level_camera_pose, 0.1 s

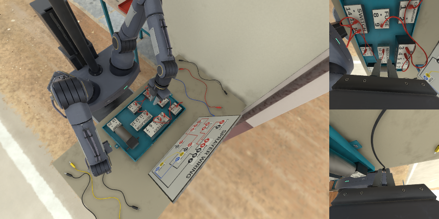R -303 876 152, -36 76 53, -83 -1 -56, 10. L -15 766 359, -26 94 -21, 64 0 -77, 17. Base. Camera 946, 5 93 38, 100 -5 0
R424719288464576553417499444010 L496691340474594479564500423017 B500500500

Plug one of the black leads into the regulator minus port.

R430717292462582542426500433000 L506684342483598489557500418026
